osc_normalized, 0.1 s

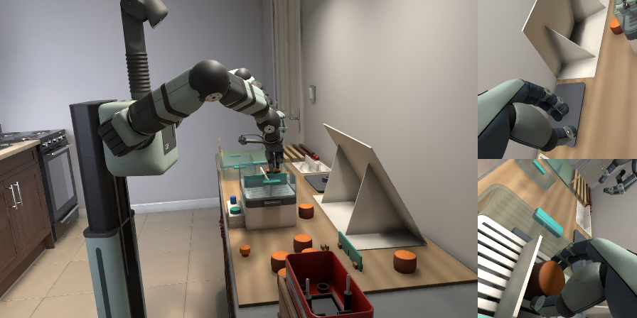R 460 22 144, 3 -1 -100, 16 99 -1, 48, tips 13 9 105, 20 70 105, 5 70 105, -9 35 47. L 472 299 218, 0 0 -100, -87 49 0, 16, tips 13 -25 104, 20 -54 105, 5 -53 105, -8 -34 55. Base. Camera 471 -1117 462, -10 97 -23, 99 9 -6

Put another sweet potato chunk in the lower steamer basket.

[0.004, -0.001, 0.063, 0.000, 0.000, 0.000, -0.24, 0.000, 0.000, 0.000, 0.000, 0.000, 0.000, 0.000, 0.000, 0.000, 0.000, -0.004, 0.014, 0.000, 0.000, 0.000, 0.000, 0.000, 0.000, 0.59, 0.000, 0.000, 0.000, 0.000, 0.000, 0.000, 0.000, 0.000, 0.000, 0.000, 0.000, 0.000, 0.000, 0.000, 0.000]
